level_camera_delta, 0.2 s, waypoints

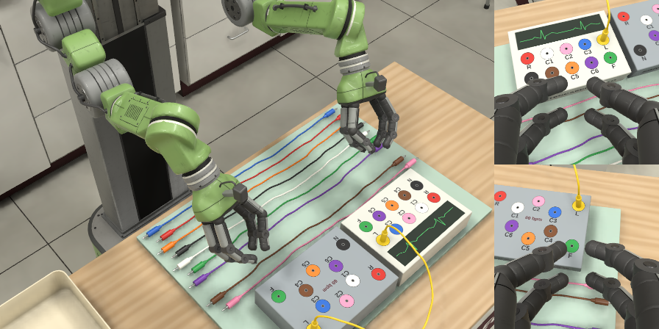R -3 913 616, 50 76 -41, -63 -1 -77, 17, tips 18 -16 146, 18 16 146, -18 17 146, -18 -17 146. L 243 914 869, 26 77 -59, -91 0 -41, 18, tips 18 17 146, 18 -17 146, -18 -17 146, -18 16 146. Base. Camera 1082, -1 75 67, 100 1 0

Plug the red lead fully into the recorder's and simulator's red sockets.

R459527538514452526499t500501500i500499500m500500500r500500500 L501525565528544507499t500500500i500501500m500500500r500500500 B500500500
